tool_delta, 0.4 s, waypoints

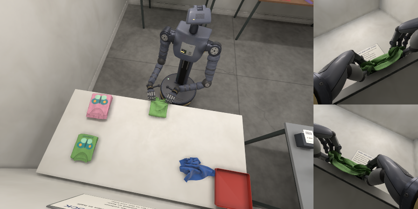R -20 1278 638, 17 22 -96, 3 -98 -21, 4, tips 16 39 123, 21 59 125, 4 59 125, -12 54 121, -28 55 109. L 103 1279 616, -49 22 -84, 11 98 19, 4, tips 16 -39 123, 20 -59 125, 4 -59 125, -12 -55 122, -28 -56 110. Base. Camera 1298, 0 91 42, 100 -1 0

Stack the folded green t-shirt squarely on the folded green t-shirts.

R491594513549504517496t501511496i499494498m500497499r500500500l500500500 L488409512450504482496t501491497i500506498m500502499r500500500 B500500500
